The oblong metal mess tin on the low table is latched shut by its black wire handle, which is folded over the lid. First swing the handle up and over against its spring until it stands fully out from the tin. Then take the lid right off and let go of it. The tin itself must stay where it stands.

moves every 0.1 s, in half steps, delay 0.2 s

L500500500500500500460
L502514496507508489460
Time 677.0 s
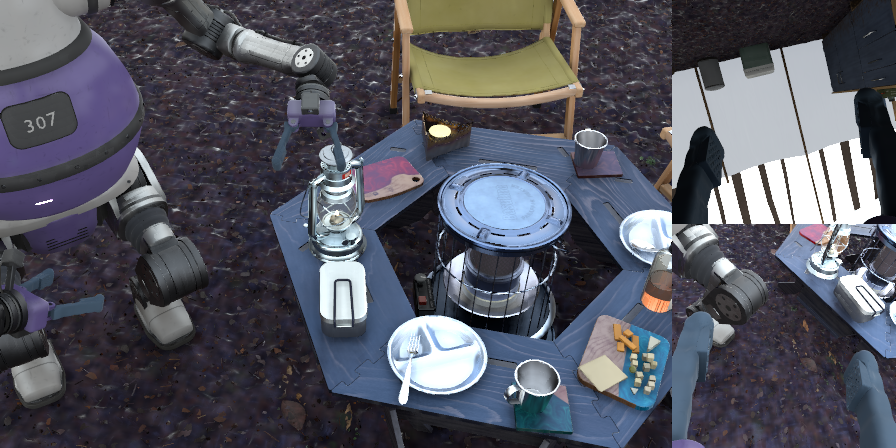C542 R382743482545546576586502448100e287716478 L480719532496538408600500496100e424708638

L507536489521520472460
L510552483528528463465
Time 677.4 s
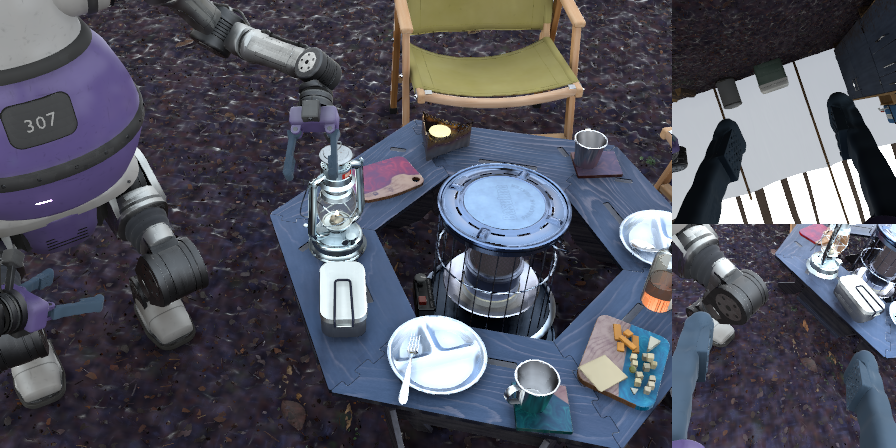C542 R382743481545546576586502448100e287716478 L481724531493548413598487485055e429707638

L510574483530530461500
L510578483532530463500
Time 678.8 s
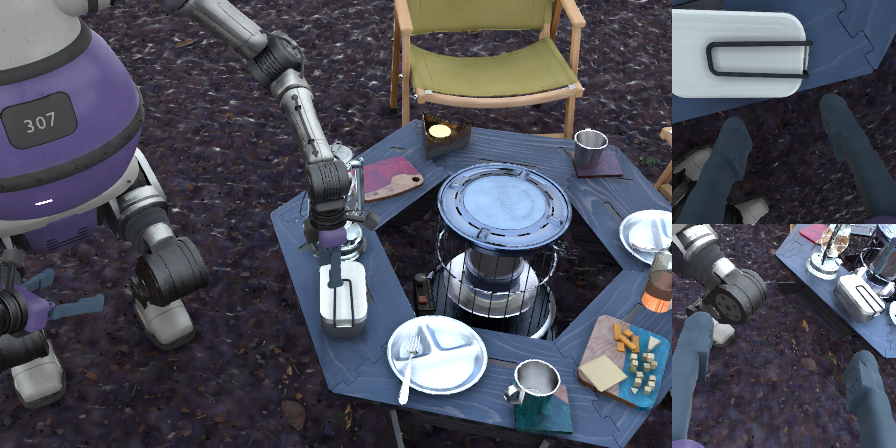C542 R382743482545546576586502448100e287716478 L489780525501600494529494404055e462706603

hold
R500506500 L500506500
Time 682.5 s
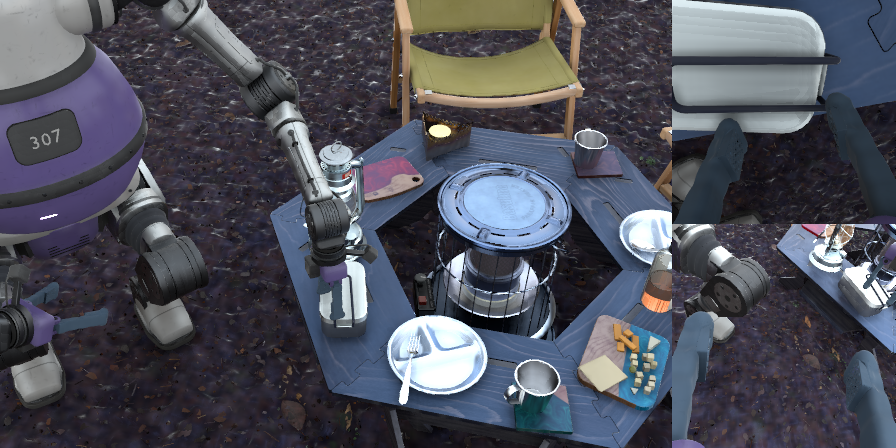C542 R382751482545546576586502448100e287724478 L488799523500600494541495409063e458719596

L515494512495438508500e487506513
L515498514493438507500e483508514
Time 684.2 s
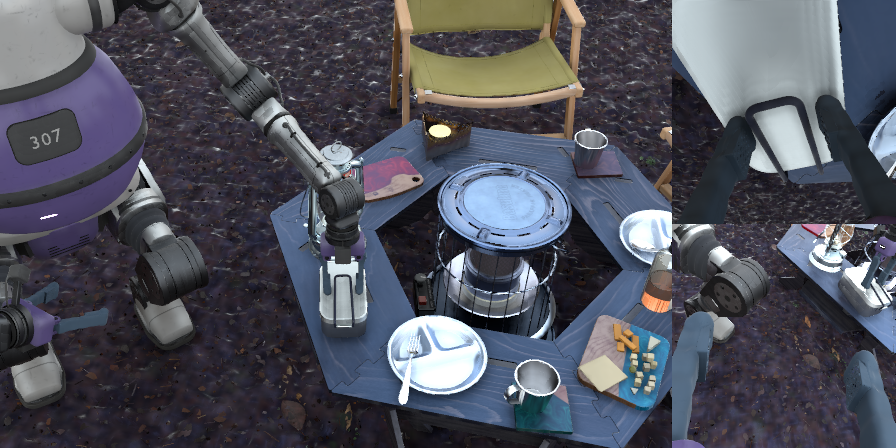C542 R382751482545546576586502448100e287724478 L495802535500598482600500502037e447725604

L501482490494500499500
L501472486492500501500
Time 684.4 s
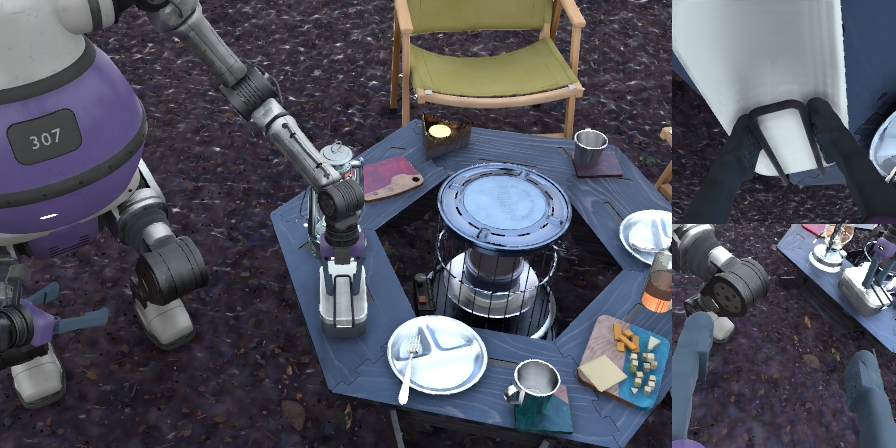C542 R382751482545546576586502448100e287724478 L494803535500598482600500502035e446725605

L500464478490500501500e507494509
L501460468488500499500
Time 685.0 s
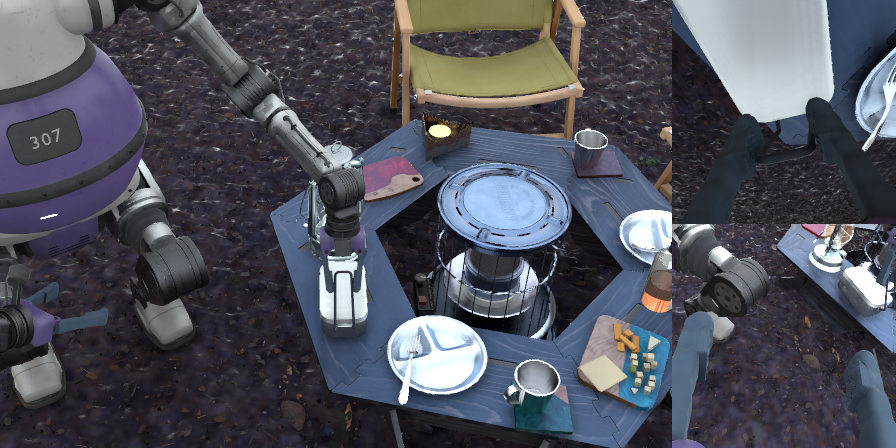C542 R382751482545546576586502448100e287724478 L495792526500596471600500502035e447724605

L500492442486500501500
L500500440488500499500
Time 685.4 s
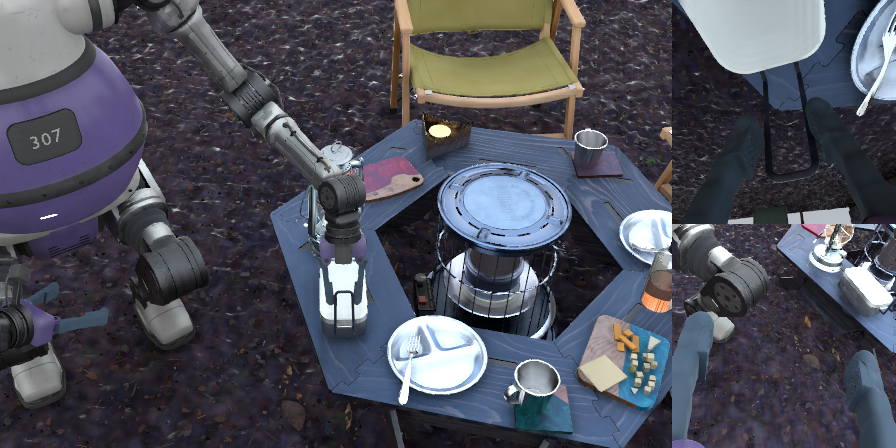C542 R382751482545546576586502448100e287724478 L495789515500593462600500502035e447726599

L501528446486500501500
L501536450486500499500
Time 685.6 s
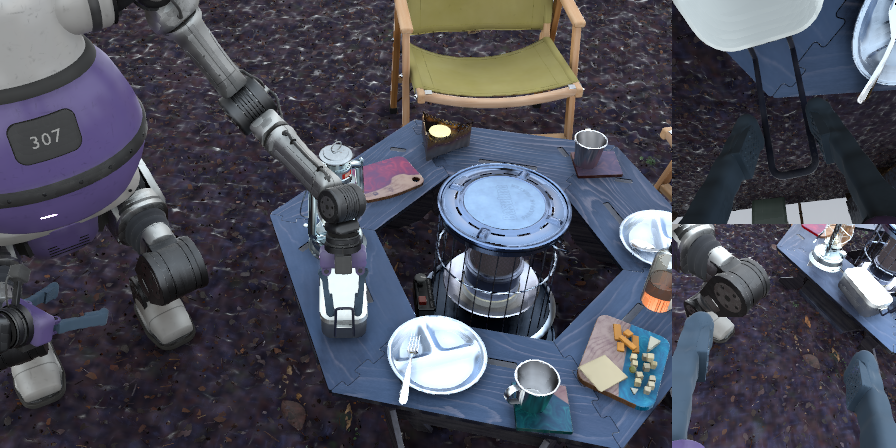C542 R382751482545546576586502448100e287724478 L495790507501590457600500502035e447727594

L500544458486500499500
L499548466488500499500
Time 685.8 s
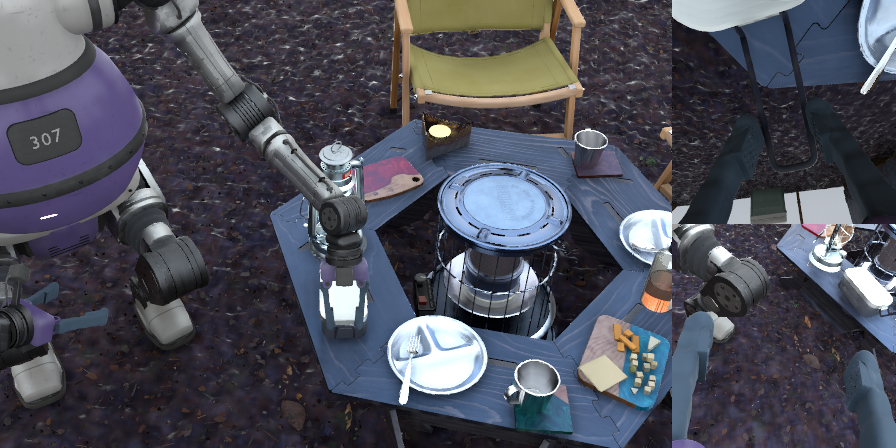C542 R382751482545546576586502448100e287724478 L495794501501588452600500502035e446727589

L500542478490498499500
L501530490492498499500
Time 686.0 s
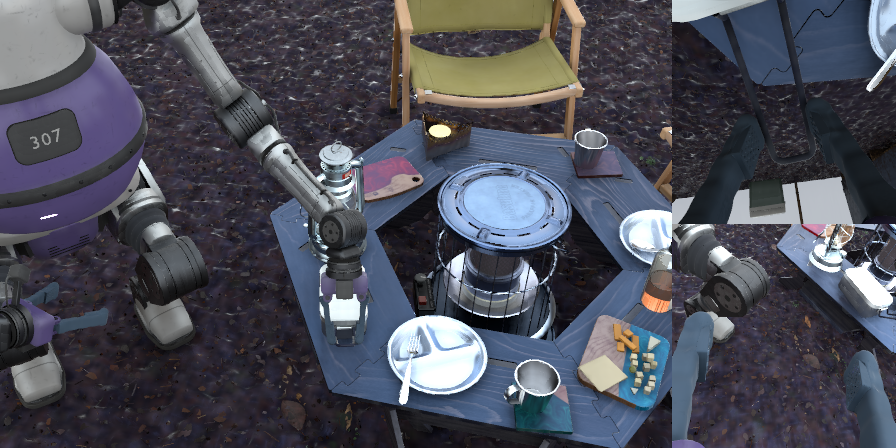C542 R382751482545546576586502448100e287724478 L495798497501586449600500502035e445727584

L500520496494500499500
L500514498496500500500
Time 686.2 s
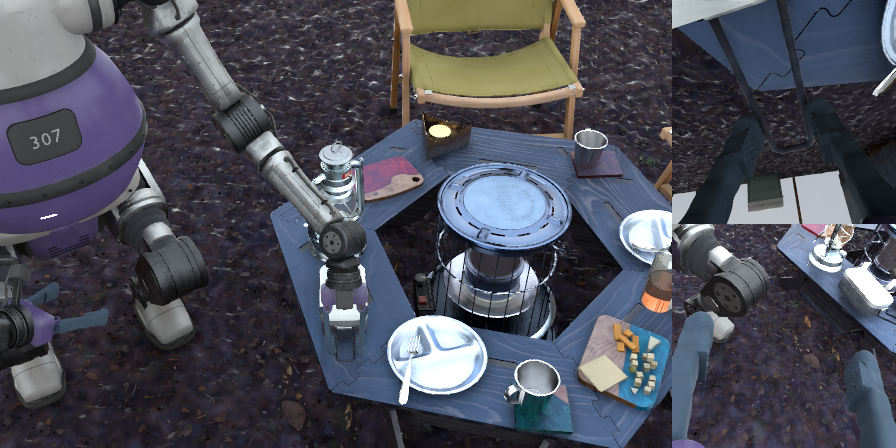C542 R382751482545546576586502448100e287724478 L495803494501583445600500502035e445728580

L500508498
hold
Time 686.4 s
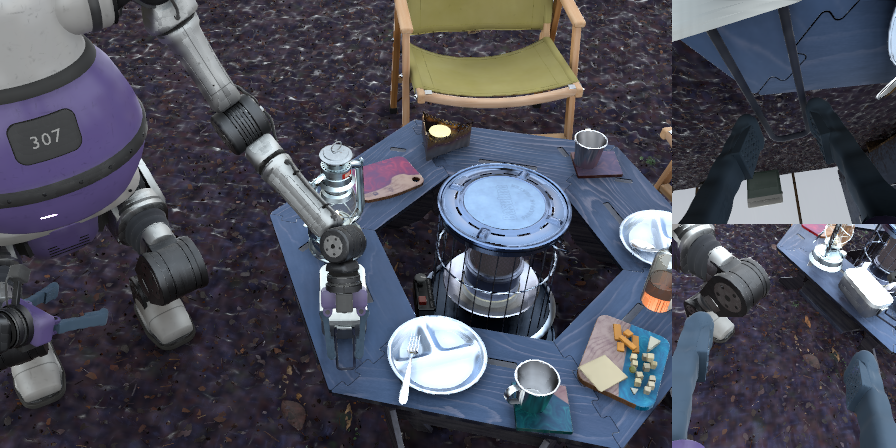C542 R382751482545546576586502448100e287724478 L495805494501582443600500502035e444728579

hold
hold
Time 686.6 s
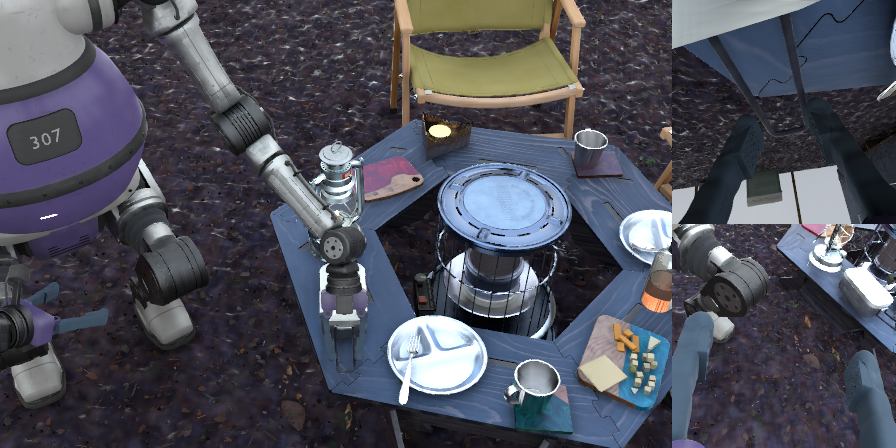C542 R382751482545546576586502448100e287724478 L496806494501582443600500502035e444728578

L498490504513522491540
L497480506524542480540
L501476508526548476540e536480502
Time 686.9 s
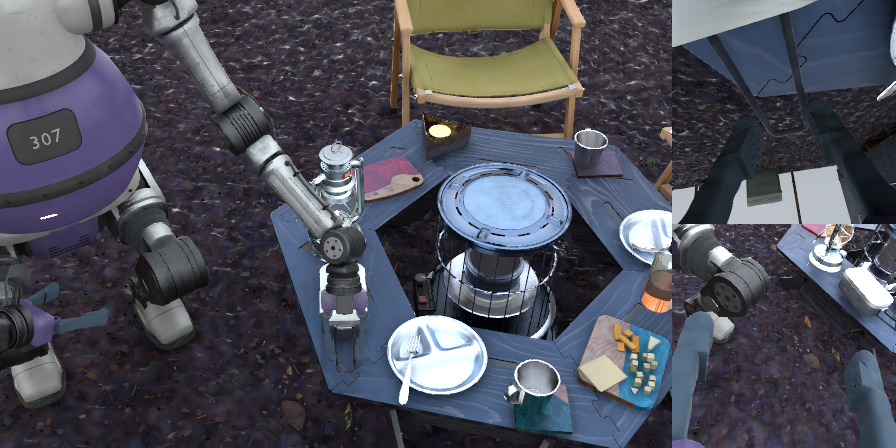C542 R382751482545546576586502448100e287724478 L495806494502582443600500502035e444728578

L499480510528548477540
L499482510528548477523
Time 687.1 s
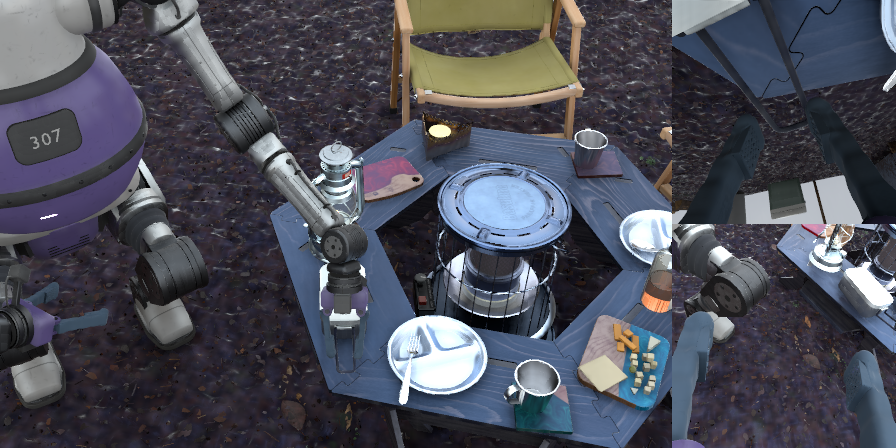C542 R382751482545546576586502448100e287724478 L495804494499587450599493486037e447726578

L497486512528548477500
L499490514528548477500
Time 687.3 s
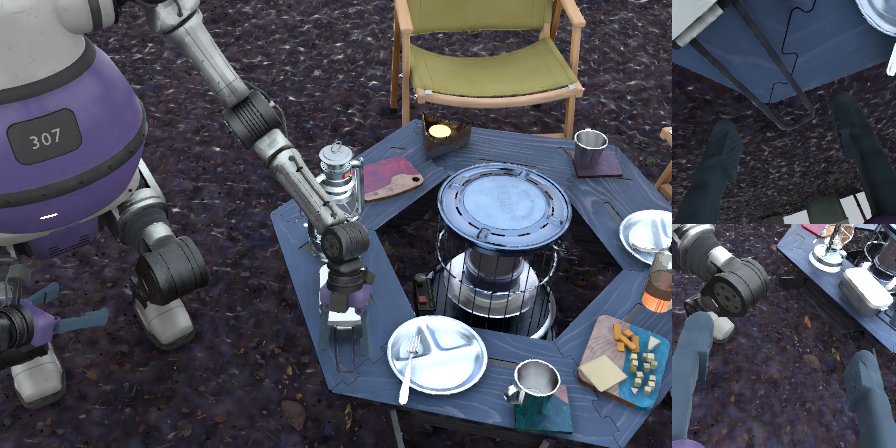C542 R382751482545546576586502448100e287724478 L495801495499592460594487467077e451724578

L501494514528546477500
L499496512528546479500
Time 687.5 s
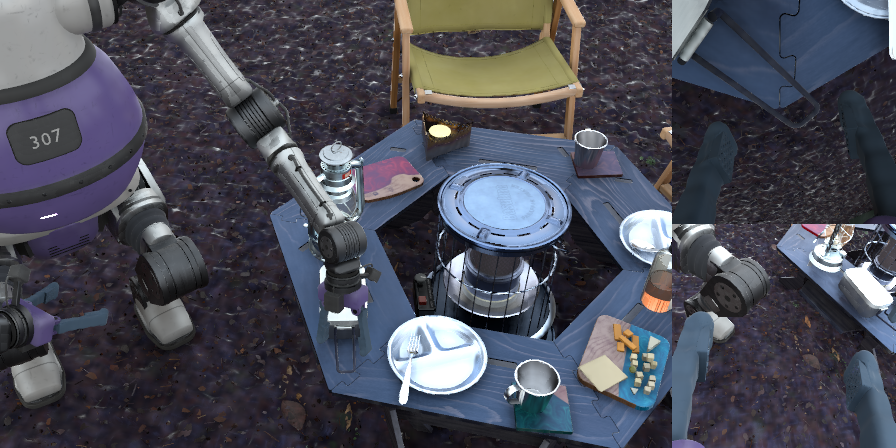C542 R382751482545546576586502448100e287724478 L495800497501595470584483449079e453722577

L499500512528548479500
L501502512526548476500
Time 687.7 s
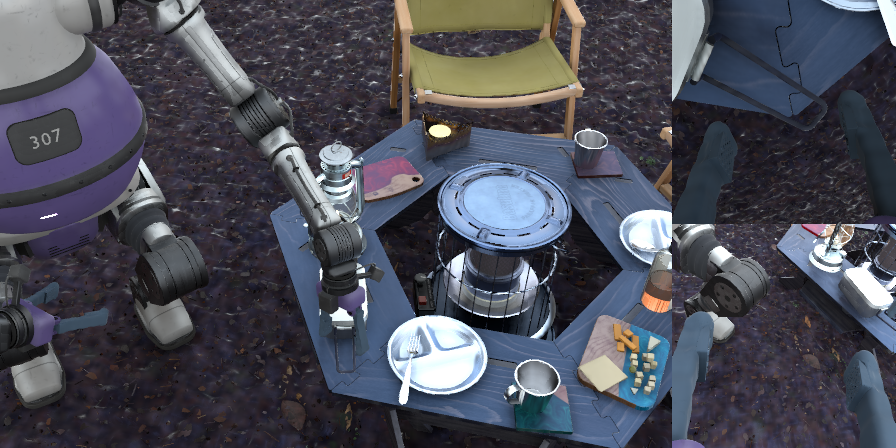C542 R382751482545546576586502448100e287724478 L495799498505598480572483433079e455721576

L501504512526546476500
L501506508526544478500
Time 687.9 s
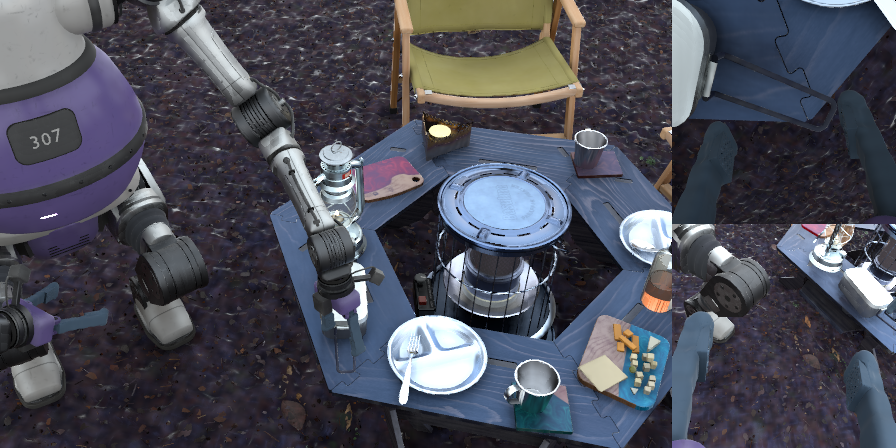C542 R382751482545546576586502448100e287724478 L495799499511599490557485419079e456720574

L499508506526542480500
L500510504524540480500
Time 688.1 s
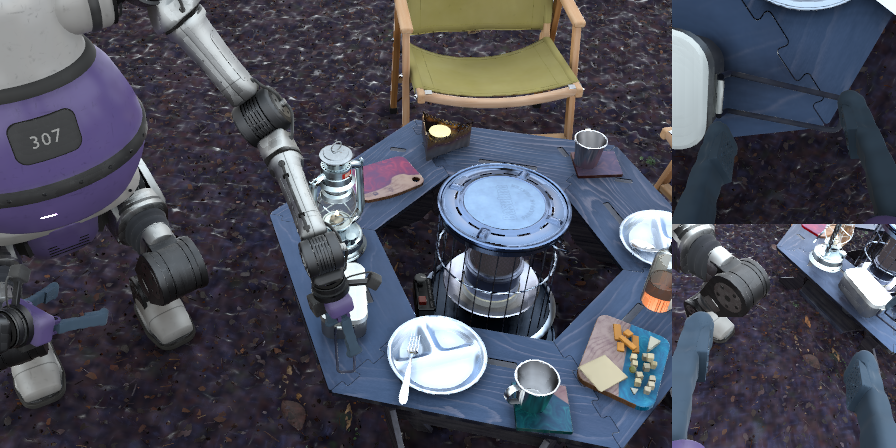C542 R382751482545546576586502448100e287724478 L495799501517599495544488411079e457719573

L502510502520532484500
L502506502511518491500
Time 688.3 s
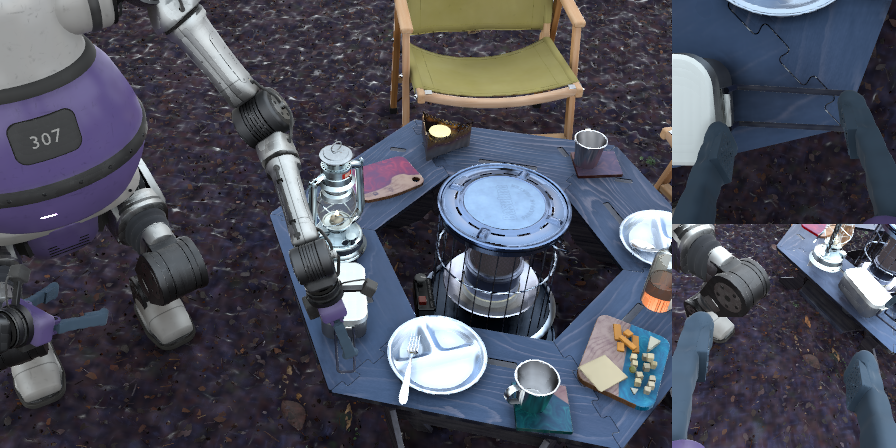C542 R382751482545546576586502448100e287724478 L495800502526596503524497403079e457719571

hold
hold
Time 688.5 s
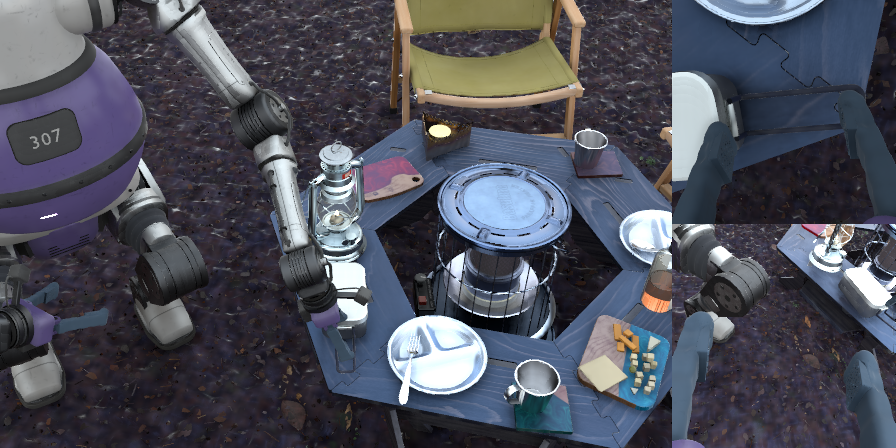C542 R382751482545546576586502448100e287724478 L495801502533594507511504401079e456719569

L500500500500500500500
L500502500
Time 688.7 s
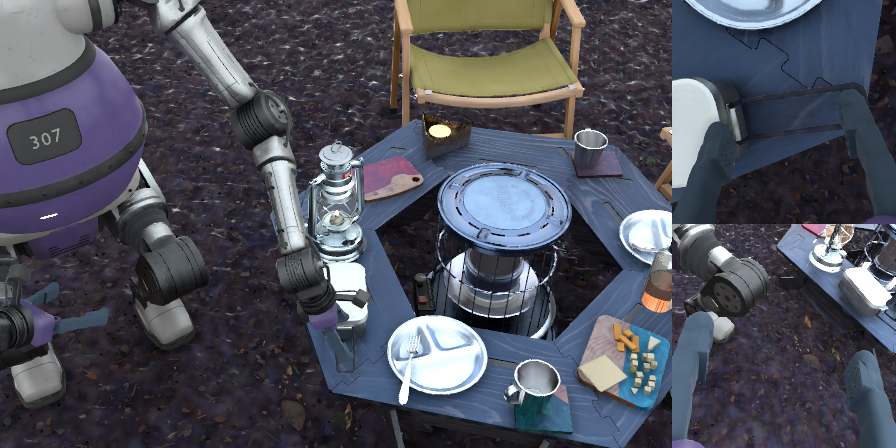C542 R382751482545546576586502448100e287724478 L495801502535594508508505400079e456719569

L500510498
L500520496
L501524494
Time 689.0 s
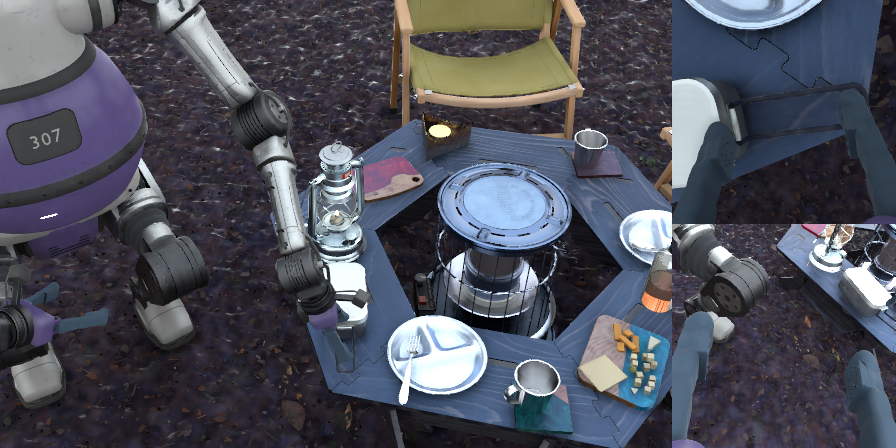C542 R382751482545546576586502448100e287724478 L495802502535594508508505400079e456719569

L498524496
L500516500
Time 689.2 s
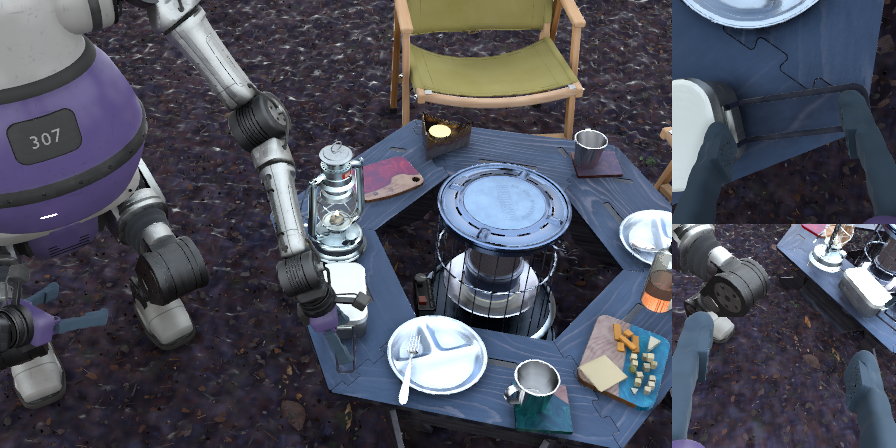C542 R382751482545546576586502448100e287724478 L495803502535594508508505400079e455719567

L500510500
hold
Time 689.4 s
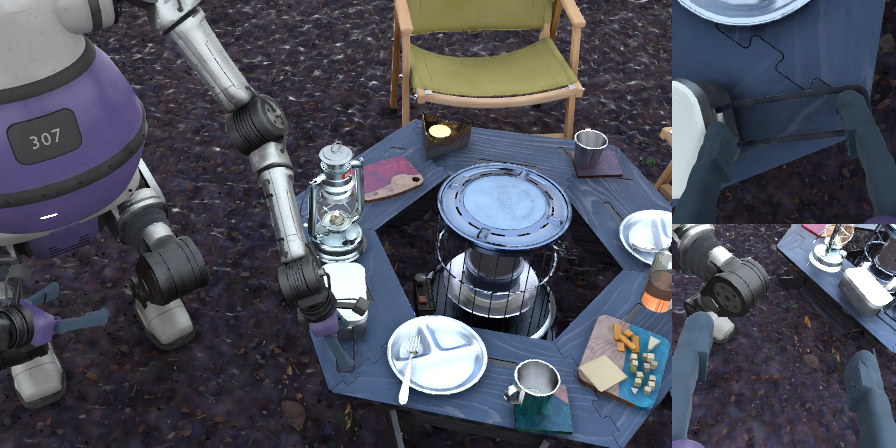C542 R382751482545546576586502448100e287724478 L495807501535594508508505400079e454719565

hold
hold
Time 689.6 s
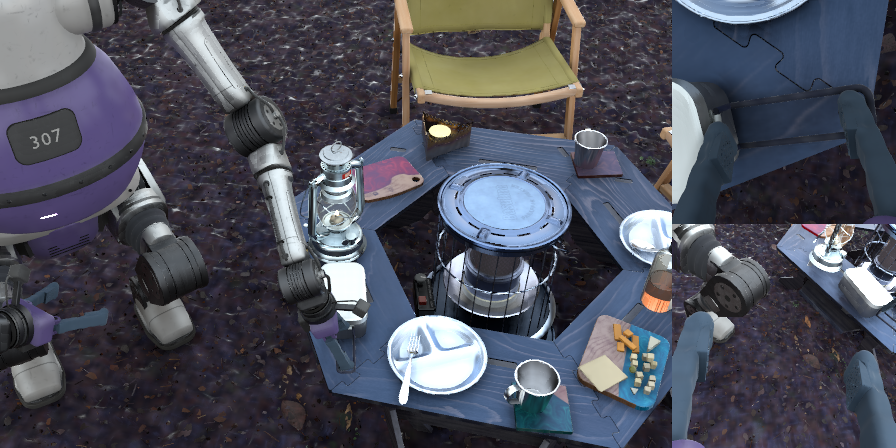C542 R382751482545546576586502448100e287724478 L495808501535594508508505400080e454719565

L500502498500500498521
L500502498500500496500
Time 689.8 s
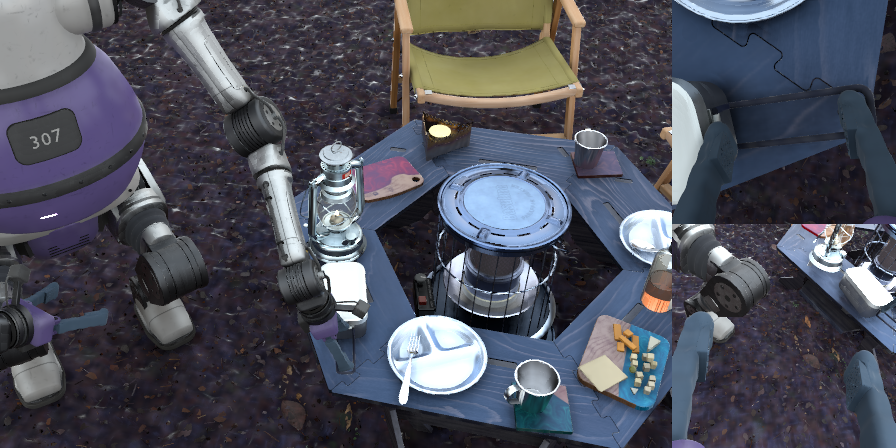C542 R382751482545546576586502448100e287724478 L495808501535594507508505400079e453719565

L500500498500500496500
L500502500500500496500
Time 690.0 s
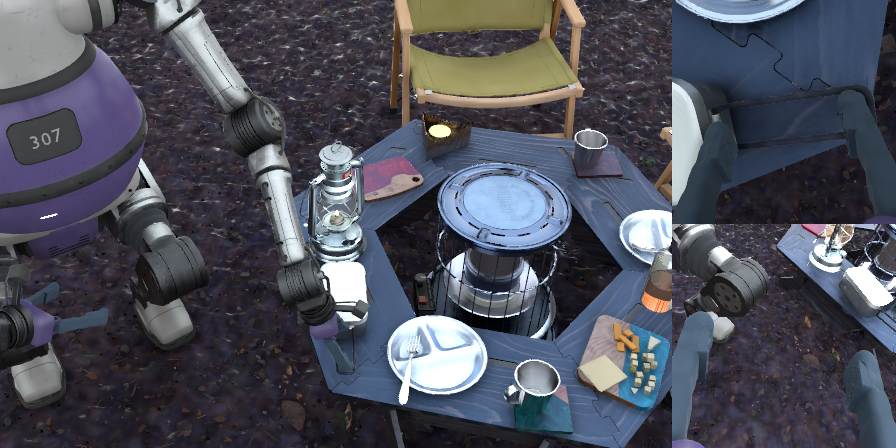C542 R382751482545546576586502448100e287724478 L495808501536593507508505400082e453719564

hold
hold
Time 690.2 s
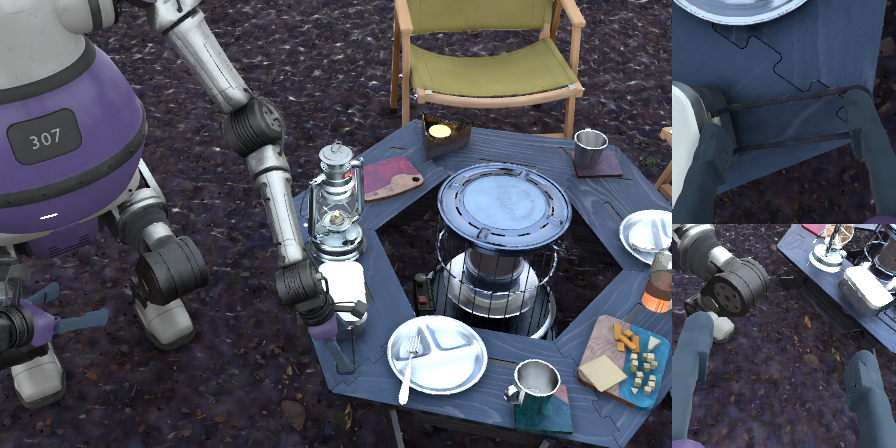C542 R382751482545546576586502448100e287724478 L495808501537593508508505400087e453719564

hold
hold
L500500500501500490500
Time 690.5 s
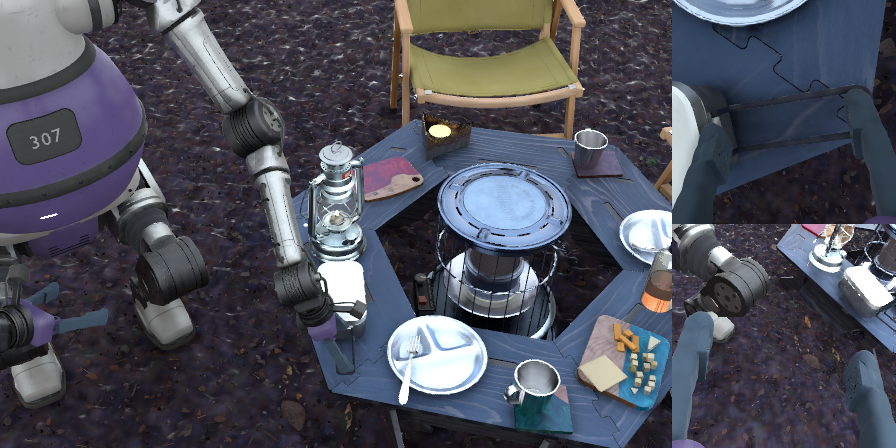C542 R382751482545546576586502448100e287724478 L495808501538592508508505400088e453719564

L502500500502502480500
L502502500501502474500e492504497
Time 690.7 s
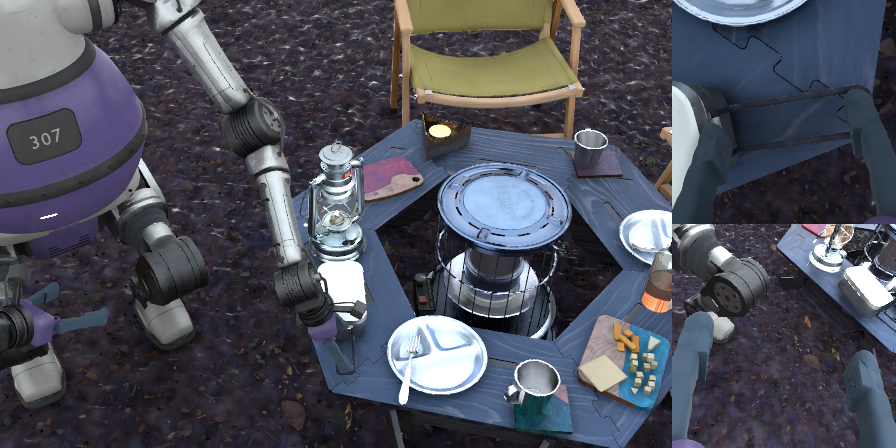C542 R382751482545546576586502448100e287724478 L495808501538592508508505400088e453719564

L502502500501502472500
L500502500501502472500
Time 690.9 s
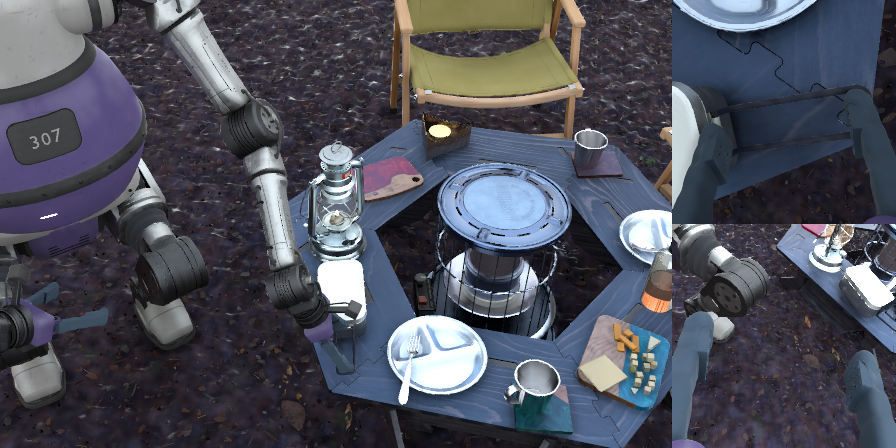C542 R382751482545546576586502448100e287724478 L495807501546588509508506400088e452720564

L500502500501502474500
hold
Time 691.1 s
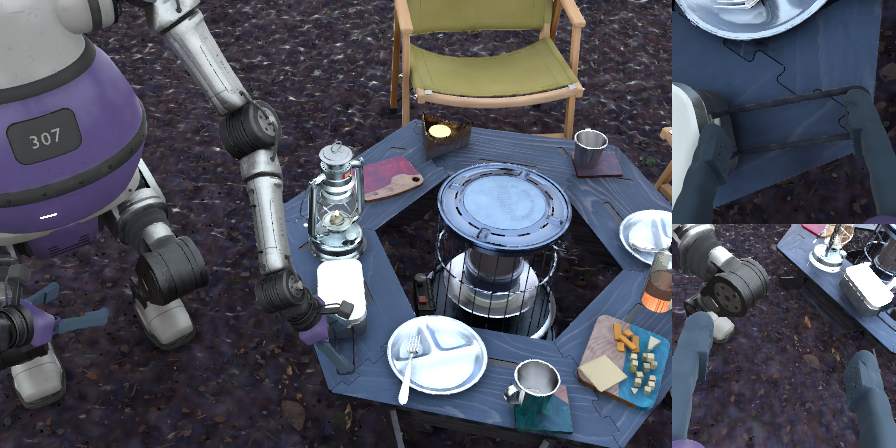C542 R382751482545546576586502448100e287724478 L495807501555583509508506401088e451720563

L502504502499500494500
hold
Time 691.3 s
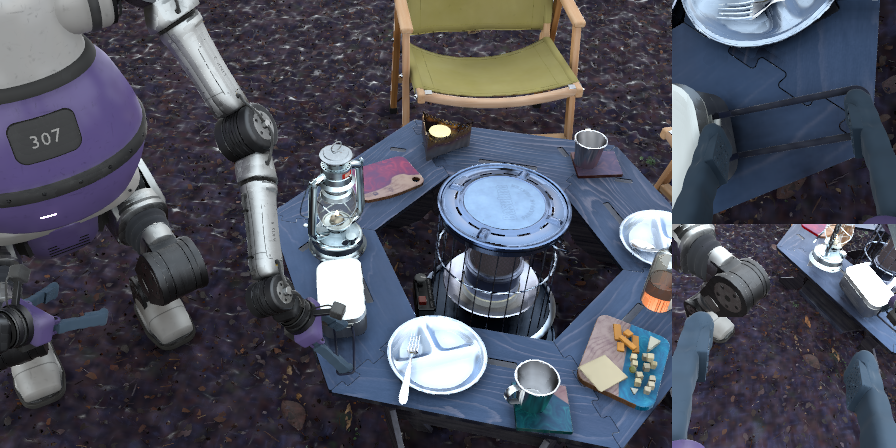C542 R382751482545546576586502448100e287724478 L495807501561578510508506401088e449721562

hold
L500498500498500500491
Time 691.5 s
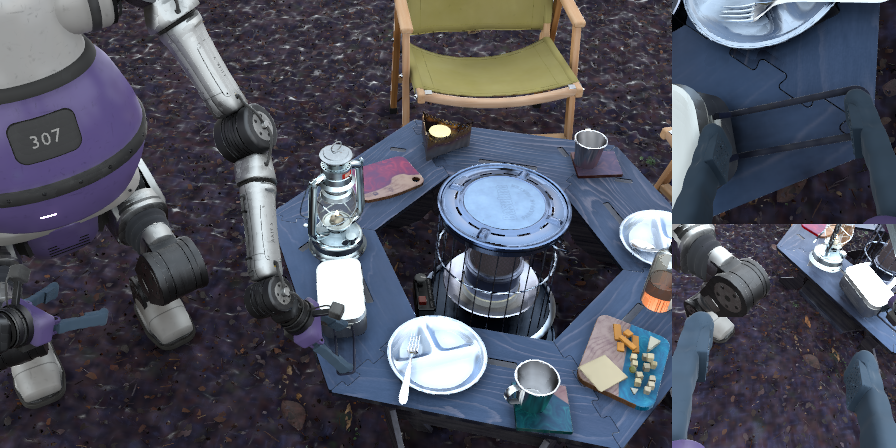C542 R382751482545546576586502448100e287724478 L495807501562578510508506401088e449721562

L500490500
L500478500
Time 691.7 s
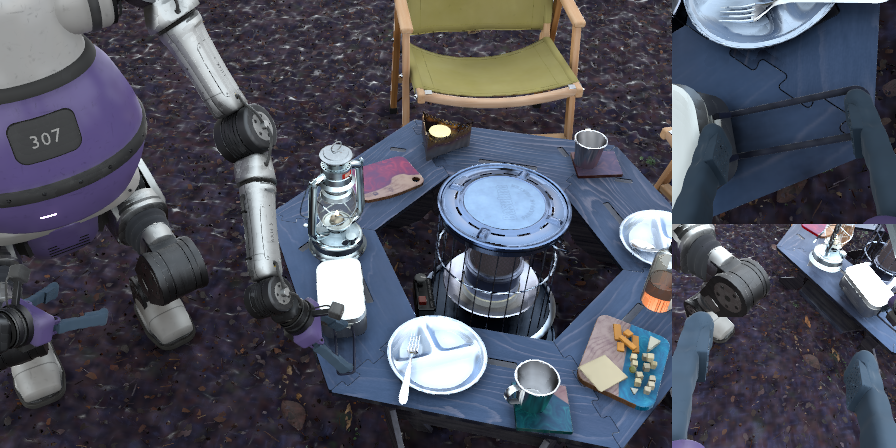C542 R382751482545546576586502448100e287724478 L495807501562578510508506401088e449721562

L500470500498496500500
L501472506491478507500
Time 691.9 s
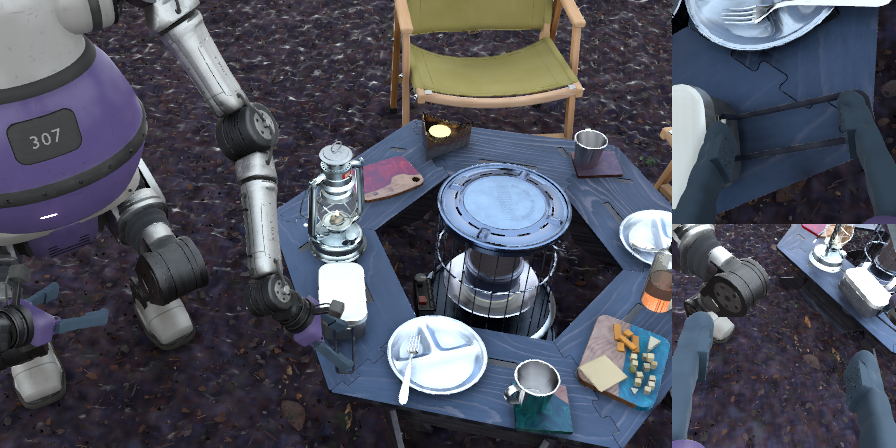C542 R382751482545546576586502448100e287724478 L495805501562578509508505400079e449721563

L499476510482458516500
L498482518480450520500
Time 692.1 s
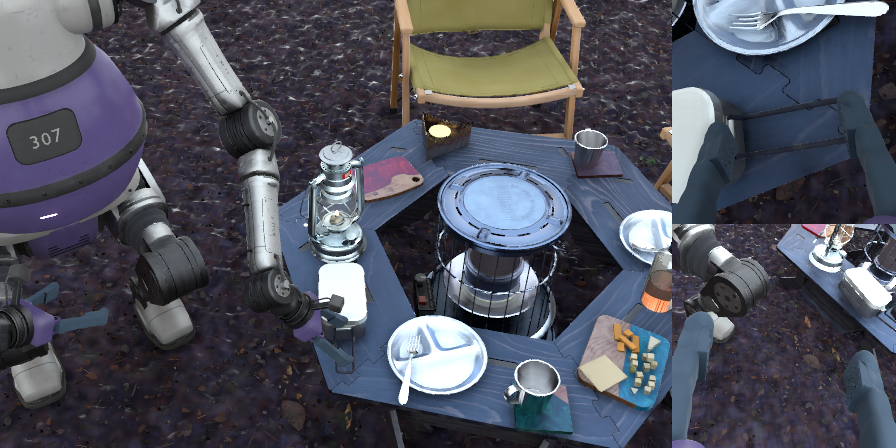C542 R382751482545546576586502448100e287724478 L495802501561579510512504401079e451721565

L499484526480448520500
L501488532480448518500e513500527
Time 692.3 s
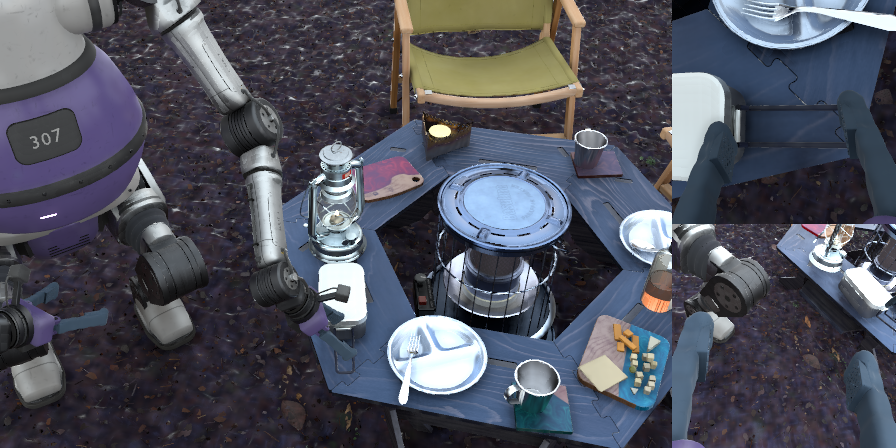C542 R382751482545546576586502448100e287724478 L495800502553584514529497404079e451721566

L501492534480448518500
L500496536480450520500
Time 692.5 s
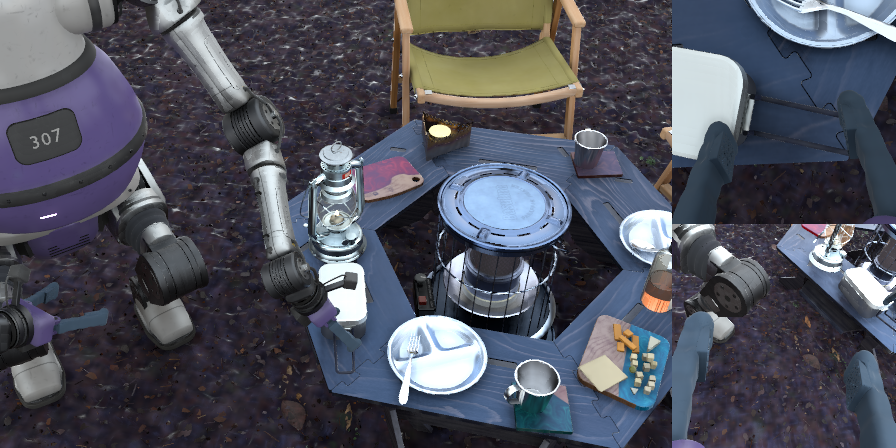C542 R382751482545546576586502448100e287724478 L495798505543589517548493413079e452721568

L498498536478450520500
L499500534478448520500
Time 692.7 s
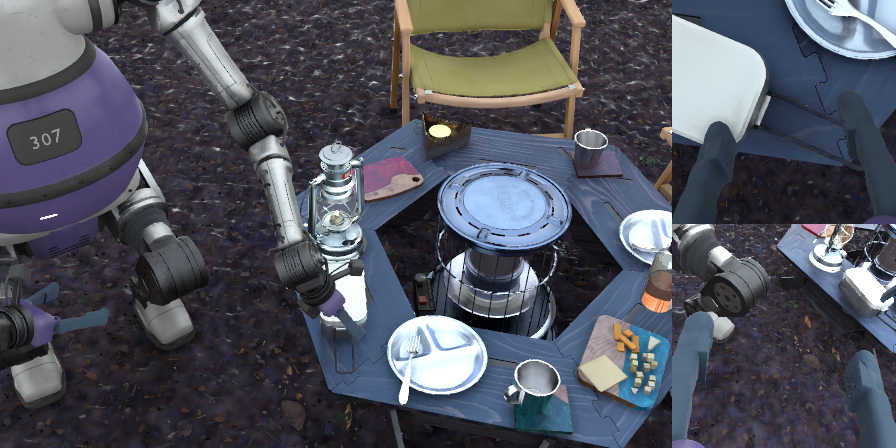C542 R382751482545546576586502448100e287724478 L495797509533593517565491425079e454721572

L499504532480450520500
L499508526480452518500
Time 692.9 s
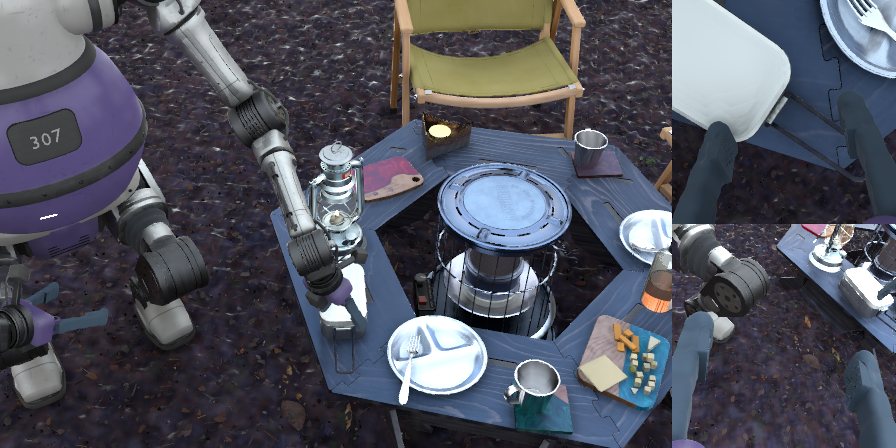C542 R382751482545546576586502448100e287724478 L495797512526595516576490436079e454722576

L500510520482454518500
L499512510484458517500
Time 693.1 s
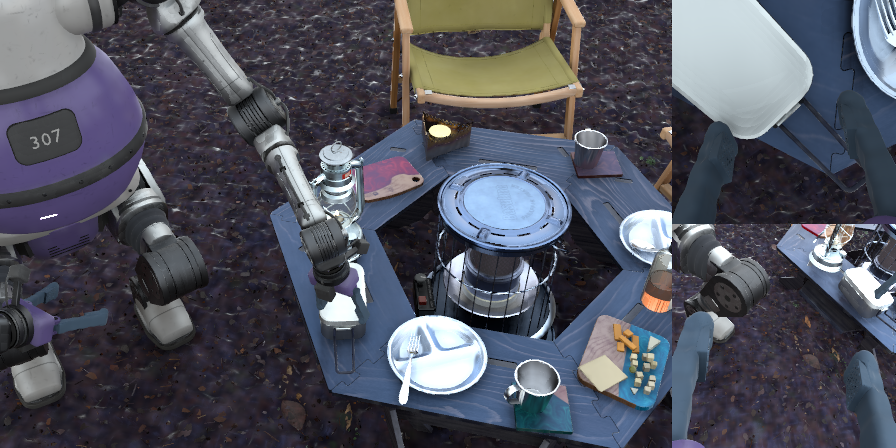C542 R382751482545546576586502448100e287724478 L495797517513599511590493457079e453723580

L498512504485464513500
L498508504491480507500
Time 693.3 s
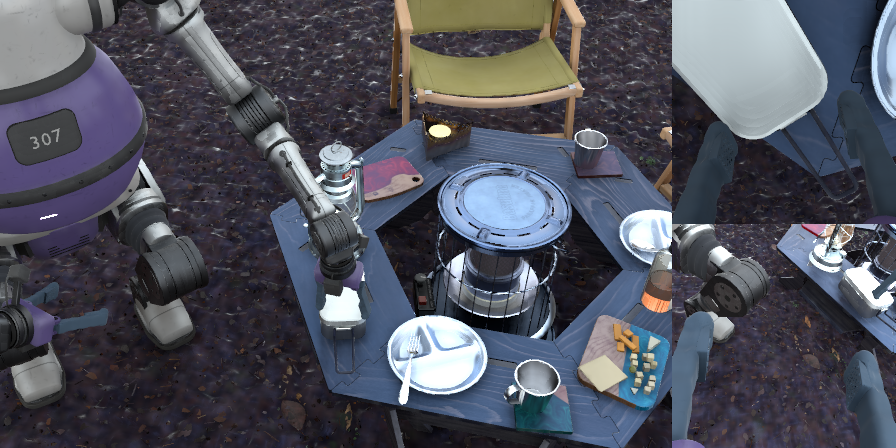C542 R382751482545546576586502448100e287724478 L495798519505600505596496474079e452724582

L500502502498494504500
hold
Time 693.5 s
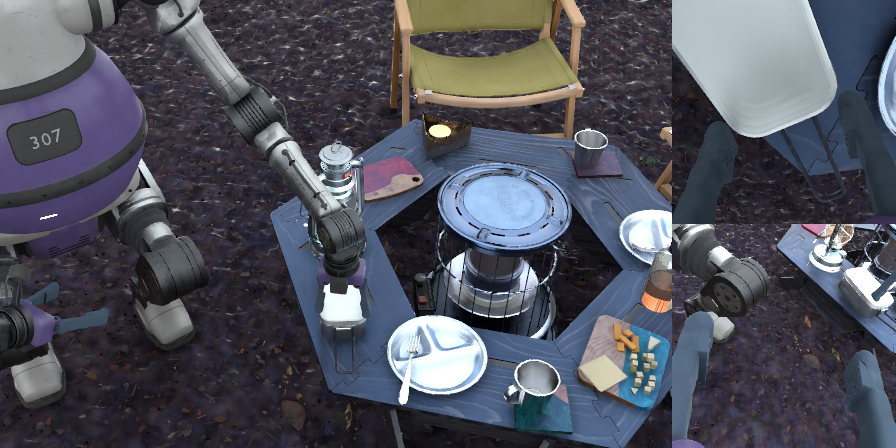C542 R382751482545546576586502448100e287724478 L494800519500600500599500486079e451725583

hold
L498506500500500498521
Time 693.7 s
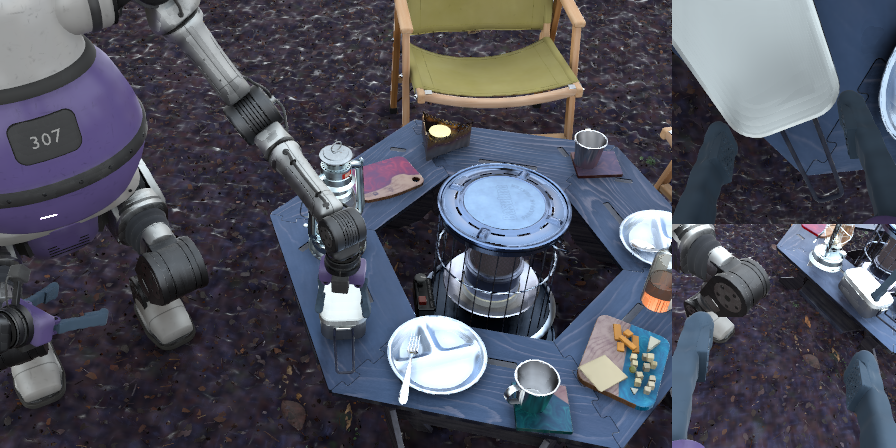C542 R382751482545546576586502448100e287724478 L494800519499600500599501487079e451725583

L496514500
L498522500
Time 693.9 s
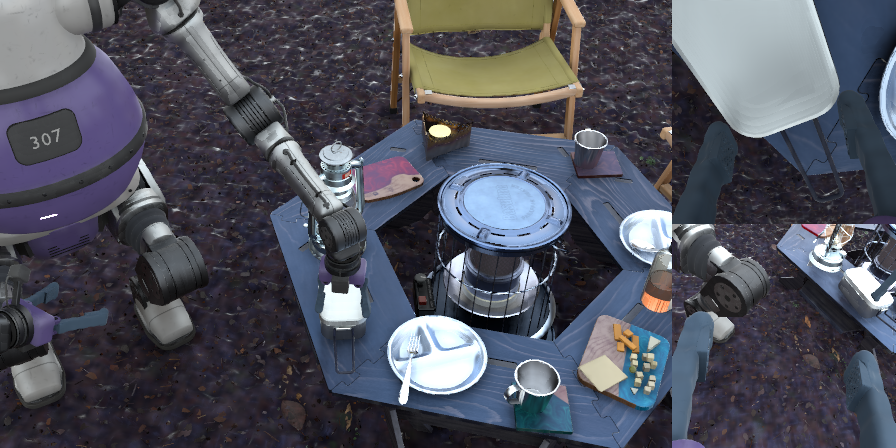C542 R382751482545546576586502448100e287724478 L494800519500600500599500487079e451725583

L500524500
L500520500
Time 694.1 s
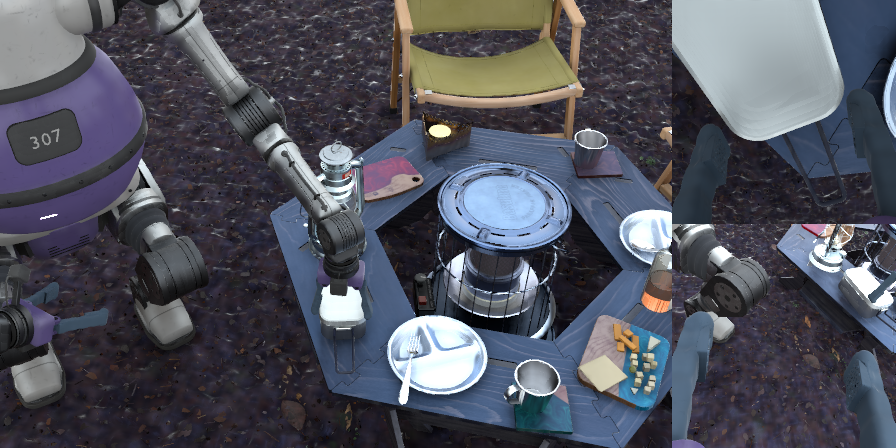C542 R382751482545546576586502448100e287724478 L494802519500600500599500487100e450725583

L500516500e504496496
L500510500
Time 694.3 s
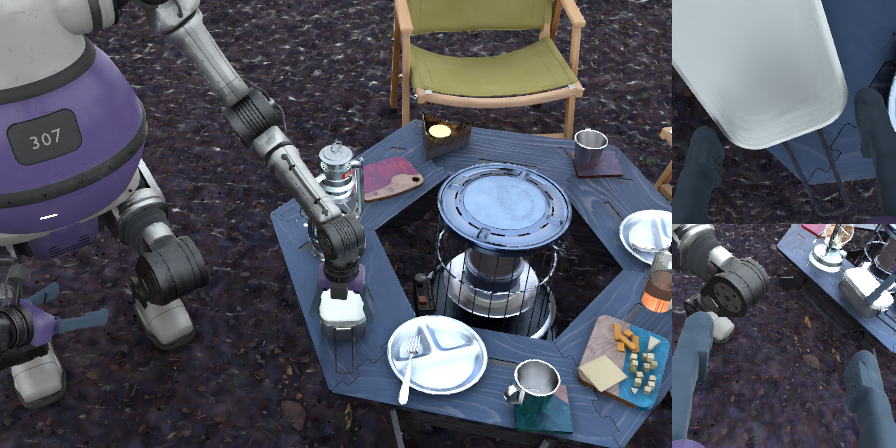C542 R382751482545546576586502448100e287724478 L494805519500600500599500487100e450725581

hold
hold
